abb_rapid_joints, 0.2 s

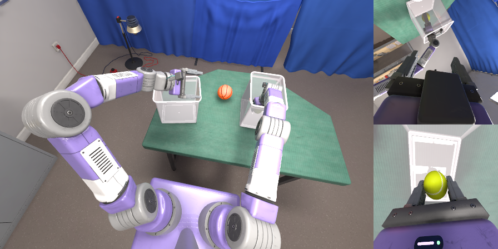R joints 4 74 -25 38 4 51 153, 682 -306 88, 25 -7 -97, 24 -96 13, 52. L joints 24 20 26 109 57 37 23, 517 59 386, 43 -81 -41, 76 8 65, 86. Torso joints 231. Camera 35 13 894, 49 10 -87, 19 -98 0
T_ROB_R: MoveAbsJ [4.2,73.6,-25.4,38.2,4.4,50.8,152.7], vmax, fine, tool0;
T_ROB_R: g_MoveTo 52.5;
T_ROB_L: MoveAbsJ [24.3,19.8,26.1,109.3,57.0,37.4,23.4], vmax, fine, tool0;
T_ROB_L: g_MoveTo 86.2;
Set_torso [231.3];

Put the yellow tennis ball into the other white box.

T_ROB_R: MoveAbsJ [5.9,78.6,-25.5,32.1,4.5,53.7,153.2], vmax, fine, tool0;
T_ROB_R: g_MoveTo 50.0;
T_ROB_L: MoveAbsJ [24.3,19.8,26.2,109.3,57.0,37.5,23.3], vmax, fine, tool0;
